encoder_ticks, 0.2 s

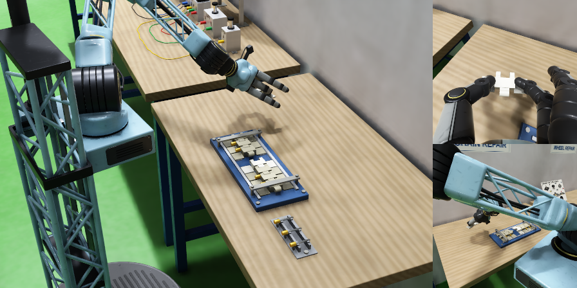R joints -66 64 -72 139 143 59 -18, 682 77 129, 76 10 -65, 14 -99 2, 39, tips 0 -32 176, 30 95 176, 0 30 178, -30 95 176. Torso joints 544. Base. Camera -426 -1474 1138, 43 72 -55, 85 -52 -2
1293,2772,1228,3633,3676,2724,1842,39,0,-32,176,30,95,176,0,30,178,-30,95,176,544,0,0,2048

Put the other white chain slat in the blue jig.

1393,2780,1220,3643,3609,2895,1733,24,0,-23,174,30,94,176,0,16,174,-30,95,176,542,0,0,2048
